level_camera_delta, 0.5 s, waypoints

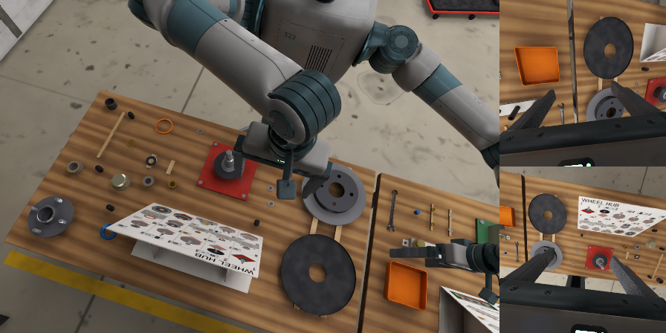R 81 542 201, 0 100 0, -96 0 29, 128. L 522 829 80, -33 94 9, -93 -34 16, 128. Base. Camera 1044, 6 92 39, 100 -6 0

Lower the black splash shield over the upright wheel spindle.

R500500500500500500500 L411472453486529466500 B500500500
